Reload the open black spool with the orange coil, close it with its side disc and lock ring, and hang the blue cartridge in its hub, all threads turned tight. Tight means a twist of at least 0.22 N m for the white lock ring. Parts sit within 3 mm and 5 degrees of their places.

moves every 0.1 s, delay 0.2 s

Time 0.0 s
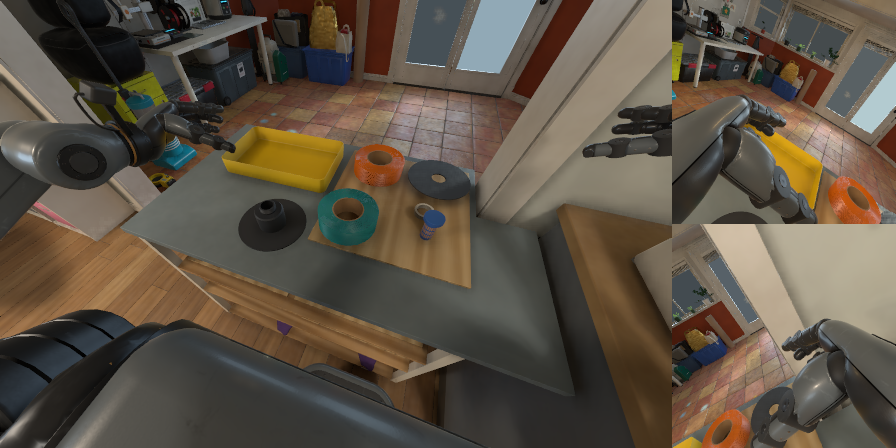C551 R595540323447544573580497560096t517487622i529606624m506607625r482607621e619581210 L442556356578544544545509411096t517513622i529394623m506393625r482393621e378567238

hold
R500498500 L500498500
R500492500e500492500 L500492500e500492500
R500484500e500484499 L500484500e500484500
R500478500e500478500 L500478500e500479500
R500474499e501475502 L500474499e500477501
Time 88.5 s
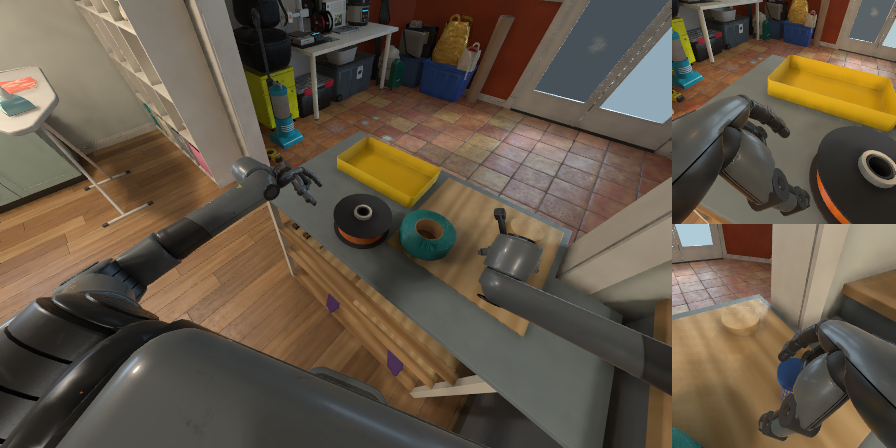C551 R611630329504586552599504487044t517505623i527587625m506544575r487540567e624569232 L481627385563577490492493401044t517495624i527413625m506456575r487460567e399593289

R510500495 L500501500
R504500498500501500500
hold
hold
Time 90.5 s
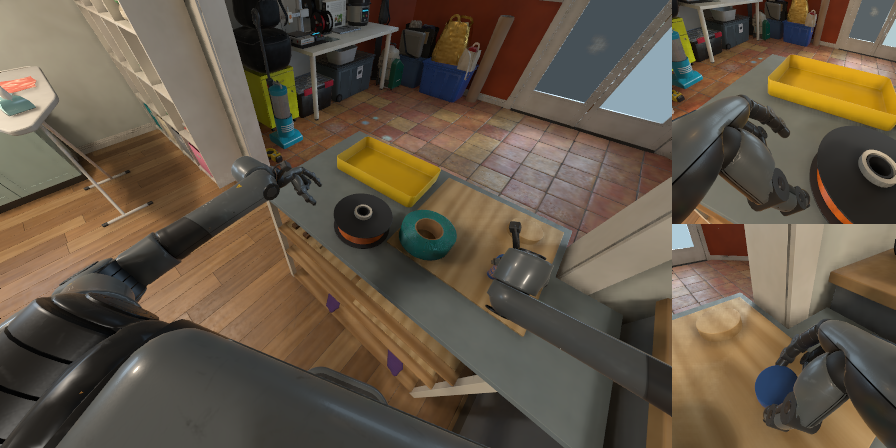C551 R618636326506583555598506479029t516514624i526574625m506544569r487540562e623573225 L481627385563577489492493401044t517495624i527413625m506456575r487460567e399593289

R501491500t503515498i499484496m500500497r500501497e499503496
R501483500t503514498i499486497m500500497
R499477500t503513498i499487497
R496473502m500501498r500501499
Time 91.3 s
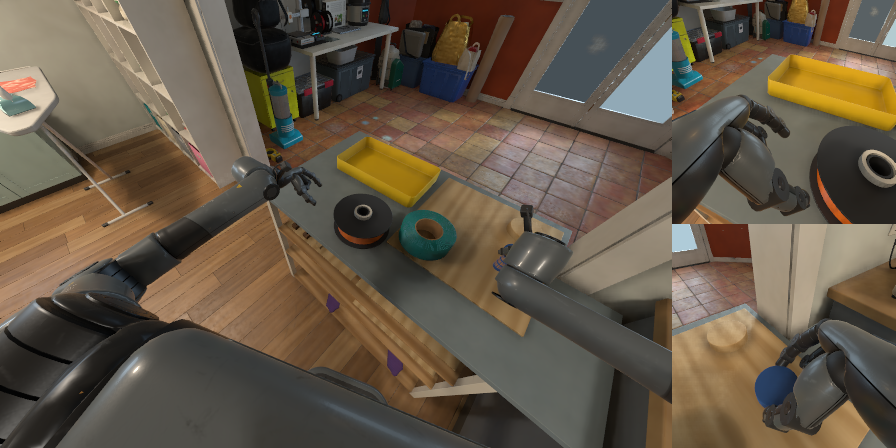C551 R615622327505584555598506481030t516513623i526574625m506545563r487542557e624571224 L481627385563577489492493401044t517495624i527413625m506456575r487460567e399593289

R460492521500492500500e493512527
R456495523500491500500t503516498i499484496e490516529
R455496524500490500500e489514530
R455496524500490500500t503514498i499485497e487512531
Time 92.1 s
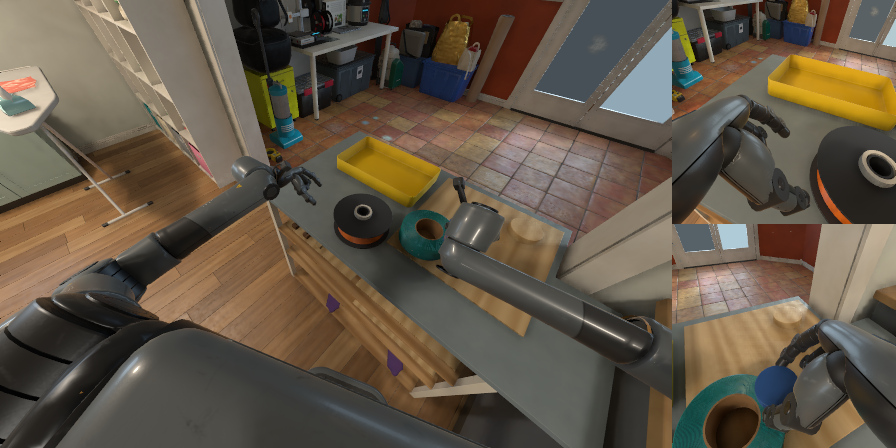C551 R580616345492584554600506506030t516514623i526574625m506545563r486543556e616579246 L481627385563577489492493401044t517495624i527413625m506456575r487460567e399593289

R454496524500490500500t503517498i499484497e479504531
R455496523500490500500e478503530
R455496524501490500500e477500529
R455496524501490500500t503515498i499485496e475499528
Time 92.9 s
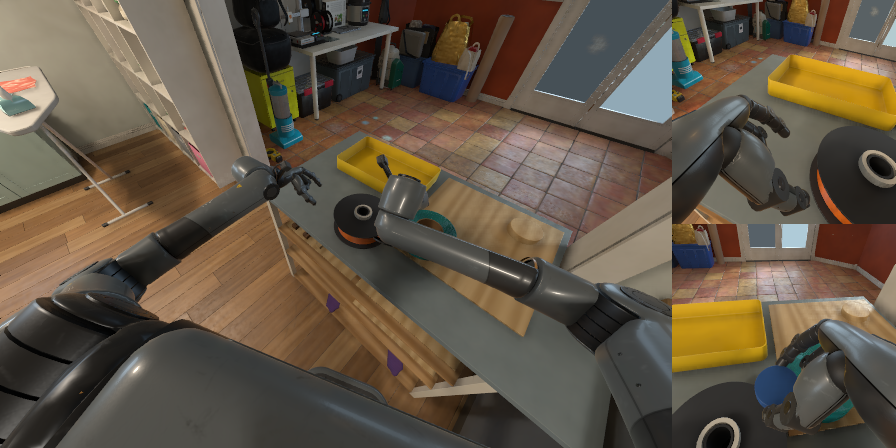C551 R541613366476584549593506536030t516513623i526574625m506545563r486543556e597581272 L481627385563577489492493401044t517495624i527413625m506456575r487460567e399593289

R469503516501493500500i499485497e479498514
R478506511500495501500t502517498e484500509
R485507507500496501500e489500506
R493507503t502516498
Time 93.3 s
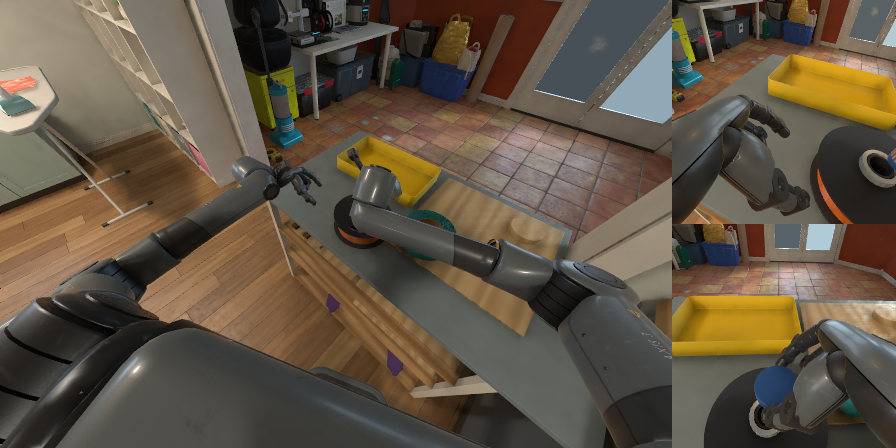C551 R525614374470584546588506546030t517513624i526574625m506545563r486543556e586580281 L481627385563577489492493401044t517495624i527413625m506456575r487460567e399593288

R499505501t503515498
R500503500
Rt503514498i499486497
hold
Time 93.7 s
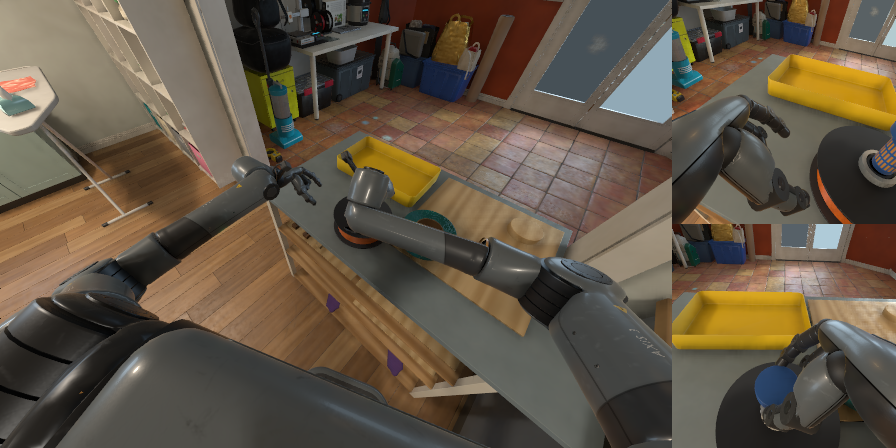C551 R522617375469584545587506549029t516514624i526574625m506545563r486543556e583580282 L481627385563577489492493401044t517495624i527413625m506456575r487460567e399593288

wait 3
R501499500t503515498
hold
hold
R500499499
hold
hold
R501501500
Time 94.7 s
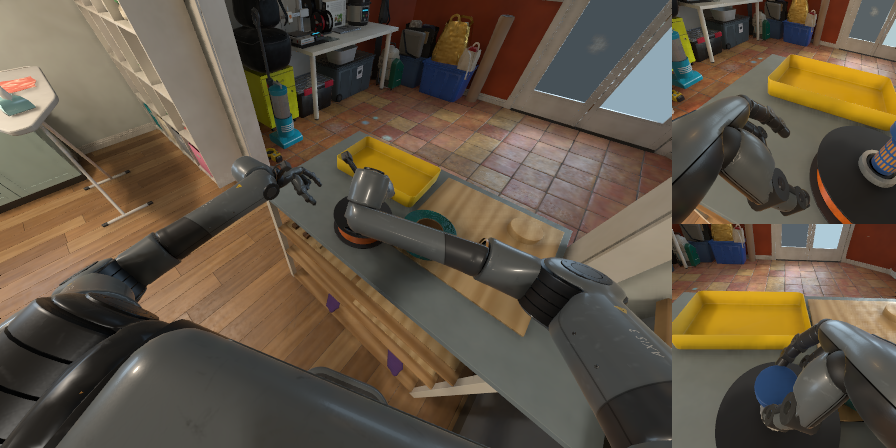C551 R522616375469584545587506549030t517514623i526574625m506545563r486543556e583580282 L481627385563577489492493401044t517495624i527413625m506456575r487460567e399593288

R502502501
R503504501
R504506501500500501500
R503509501
R501512501
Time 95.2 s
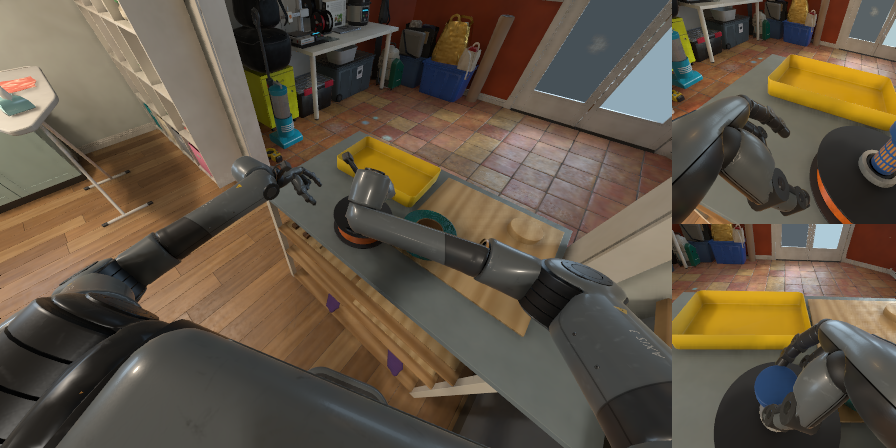C551 R523617376469584545587506549030t517514623i526574625m506545563r486543556e583581282 L481627385563577489492493401044t517495624i527413625m506456575r487460567e399593289

R500517500
R500521499
R499524499e497506498
R499523500
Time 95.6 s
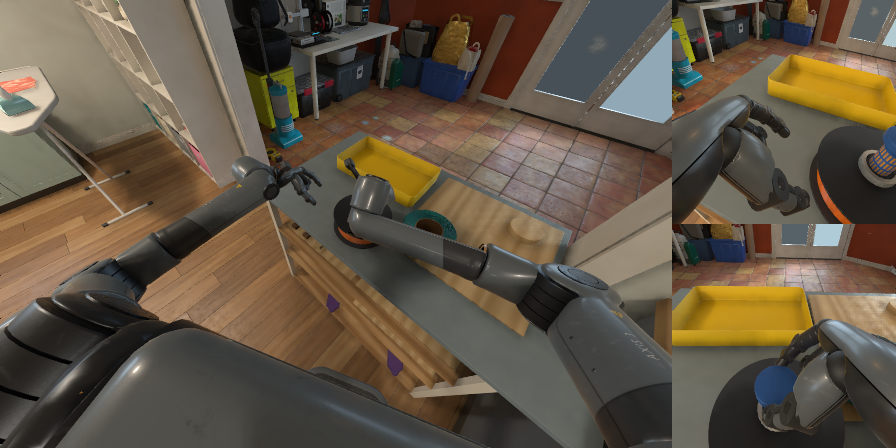C551 R524623376468583545587507549030t517514623i526574625m506545563r486543556e583583281 L481627385563577489492493401044t517495624i527413625m506456575r487460567e399593289

R500520500
R501516499
R500510499
R500505500
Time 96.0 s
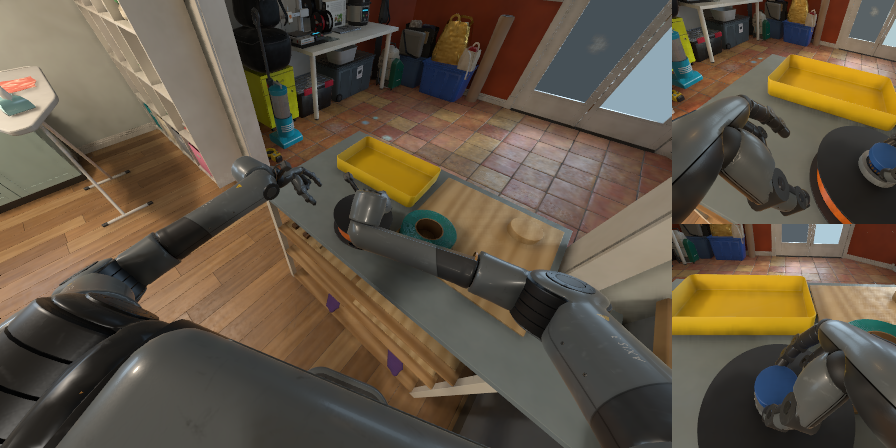C551 R524633376468583545587507549030t517514623i526574625m506545563r486543556e581586280 L481627385563577489492493401044t517495624i527413625m506456575r487460567e399593288

hold
hold
hold
Rt501508500i499493499
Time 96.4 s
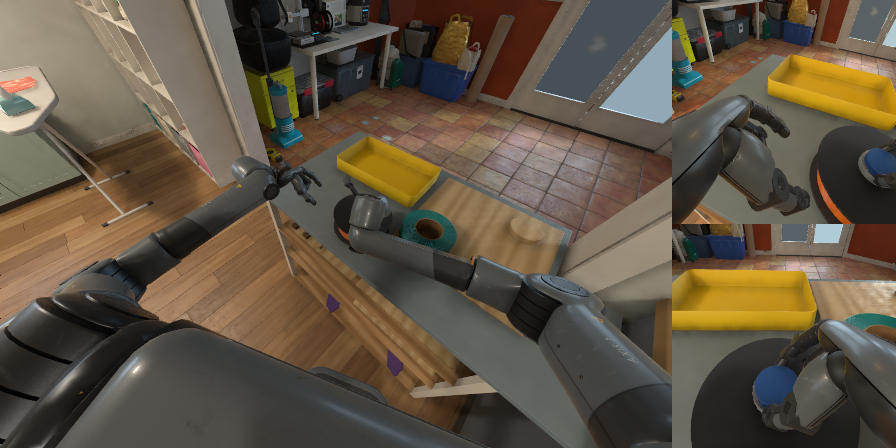C551 R524636376468583545587507549030t517514623i526574625m506545563r486543556e581587279 L481627385563577489492493401044t517495624i527413625m506456575r487460567e399593289

R500499499t501500500i500499500
R500498499t500499500i500501500
R500497500t500499500i500502500
R500495500t500498500i500502500
R500491499t500497500i500502500
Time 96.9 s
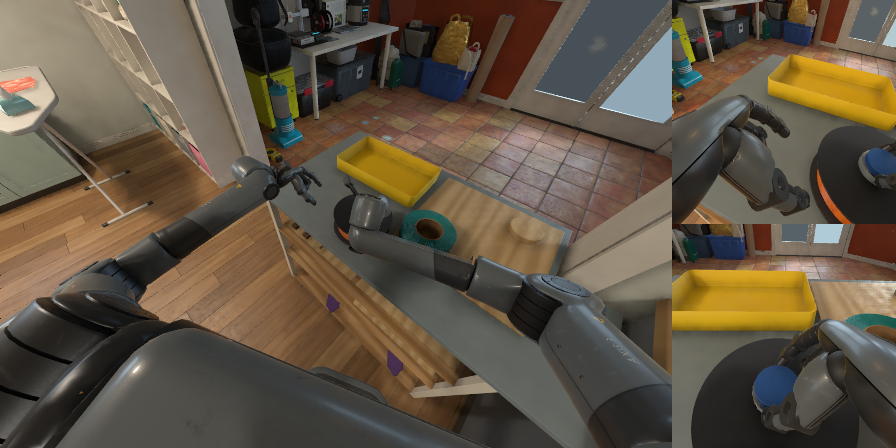C551 R524635376468583545587507549032t517512624i526576625m506545563r486543556e581587279 L481627385563577489492493401044t517495624i527413625m506456575r487460567e399593288

R501484496t500492500i501509500m500499504r500499504
R502478490t500492500i501511500m500500506r500499505e510492500
R504473479t500495500m500500506r500500506
R505471468m500500506r500499506
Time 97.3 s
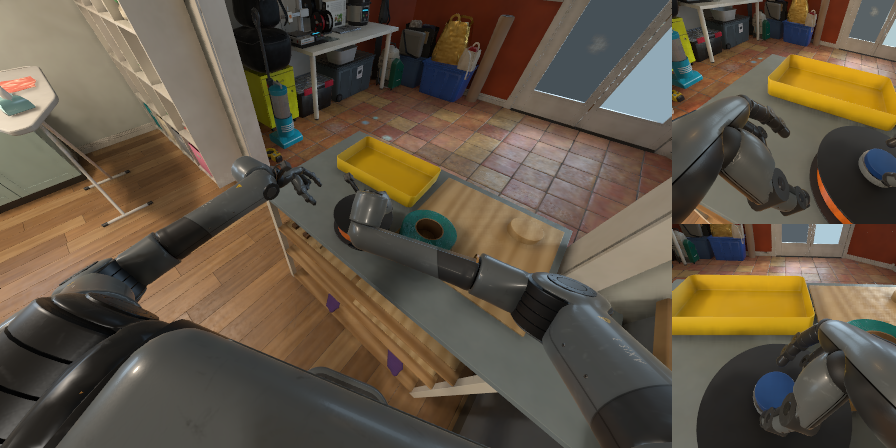C551 R524630375468583545587507549039t517507624i527582625m506544565r487542558e582586279 L481627385563577489492493401044t517495624i527413625m506456575r487460567e399593288

R506472461m500500505r500499505
R505473461m500499505e521497488
R504480470r500499502
R503487482
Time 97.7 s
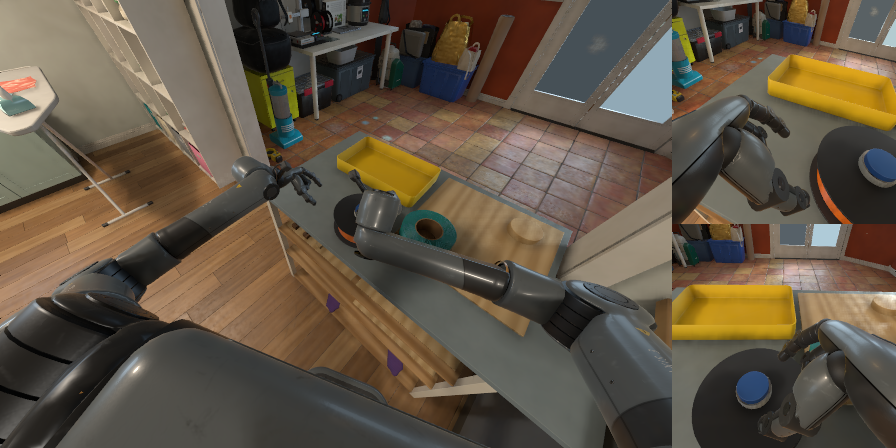C551 R526618361468583545587507549046t516504624i527588625m506544573r487541565e591585275 L481627385563577489492493401044t517495624i527413625m506456575r487460567e399593289

R501495492
R500499497
R500500499499500500500
hold
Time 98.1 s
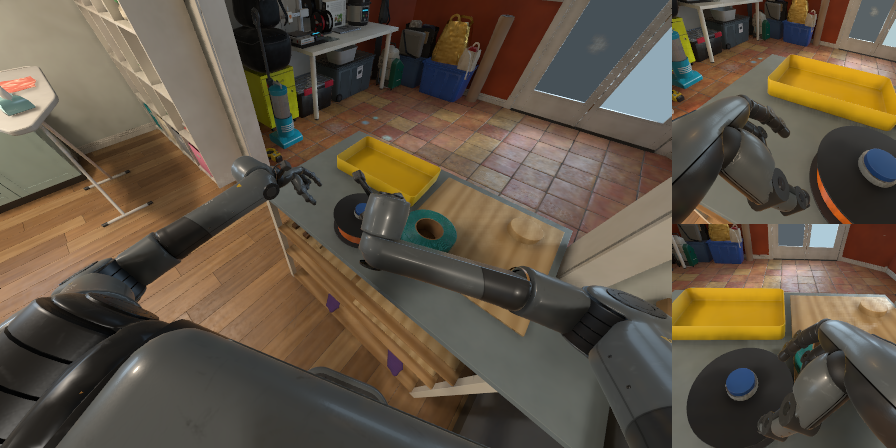C551 R527613354468583545587507549045t516504624i527588625m506543575r487540566e596583272 L481626385563577489492493401044t517495624i527413625m506456575r487460567e399593289

hold
hold
hold
hold
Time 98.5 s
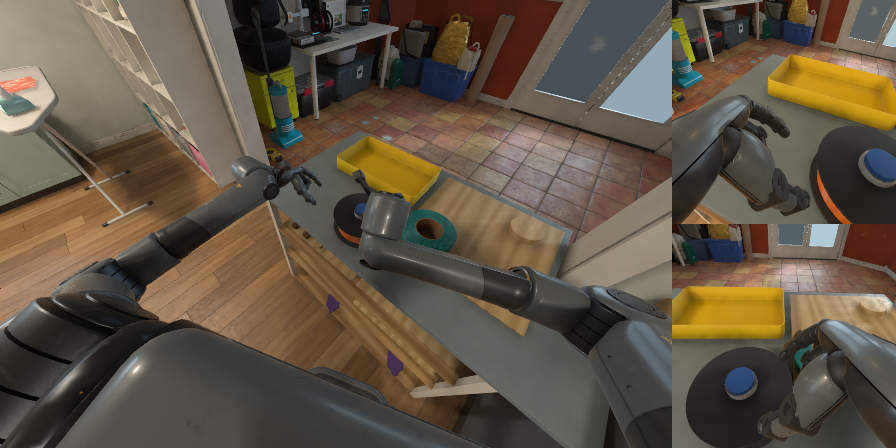C551 R527613354468584545587507549045t516504624i527588625m506543575r487540566e595583272 L481626385563577489492493401044t517495624i527413625m506456575r487460567e399593289

hold
hold
hold
hold
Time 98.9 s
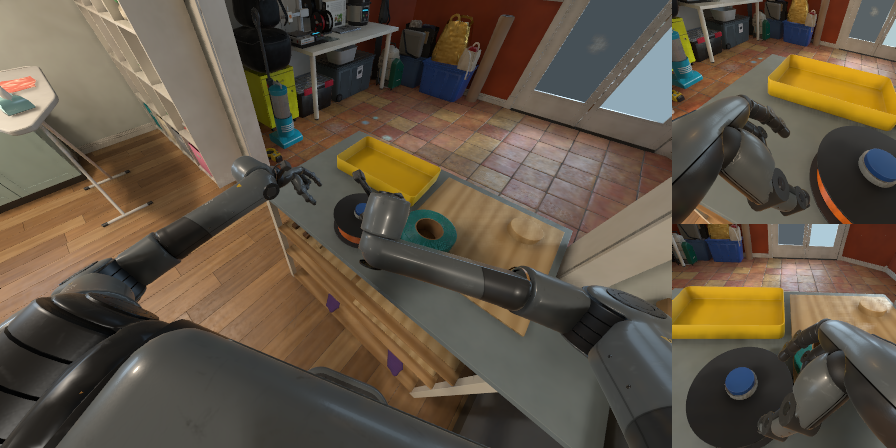C551 R527613354468584545587507549045t516504624i527588625m506543575r487540566e595583272 L481626385563577489492493401044t517495624i527413625m506456575r487460567e399593289

hold
hold
hold
hold
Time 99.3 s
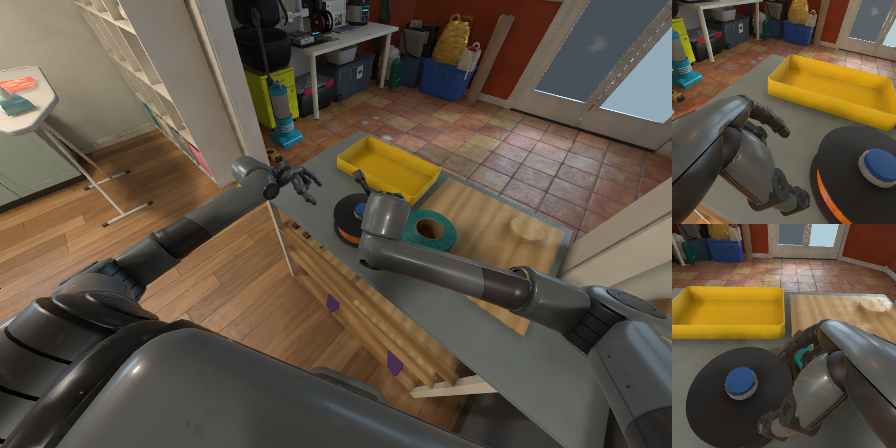C551 R527613354468584545587507549045t516504624i527588625m506543575r487540566e595583272 L481626385563577489492493401044t517495624i527413625m506456575r487460567e399593289

done
